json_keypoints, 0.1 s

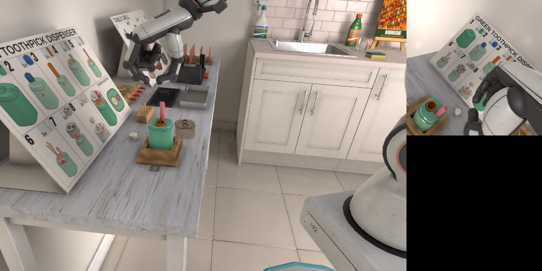R 471 -408 982, 9 0 -100, 100 -4 9, 3, tips 24 49 154, 26 85 157, 9 61 106, -14 57 94, -31 56 85. Camera 544 266 1208, -27 -84 -48, -96 27 6
{"arm": {"points": [461.1, -408.1, 1101.3, 459.9, -407.3, 980.7, 483.0, -408.1, 982.7], "thumb": [24.1, 48.6, 154.5], "index": [25.6, 84.7, 156.5], "middle": [8.6, 61.5, 105.5], "ring": [-14.0, 57.2, 93.5], "little": [-30.7, 55.8, 84.6]}}

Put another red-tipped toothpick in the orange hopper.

{"arm": {"points": [467.4, -461.3, 1093.5, 464.4, -460.3, 973.0, 487.7, -458.9, 974.7], "thumb": [24.2, 48.2, 154.5], "index": [25.6, 84.6, 156.5], "middle": [8.4, 61.5, 105.7], "ring": [-14.0, 57.2, 93.0], "little": [-30.4, 55.9, 84.8]}}
